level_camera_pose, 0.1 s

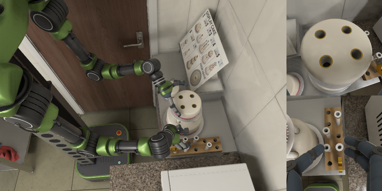R 131 959 315, 60 79 7, 11 0 -99, 35, tips 0 -26 145, 12 26 147, -12 25 146. L 134 911 509, 76 62 -19, -24 1 -97, 126, tips 0 93 133, 12 -92 135, -12 -92 134. Base. Camera 1164, -7 86 51, 100 8 0
R533740329560579507511500401035t500500500i500500500m500500500 L533728377576562481476501403126t500500500i500500500m500500500 B500500500

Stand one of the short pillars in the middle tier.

R545751335558581509516500401035m500501500 L525727388573567484478500403126i500499499
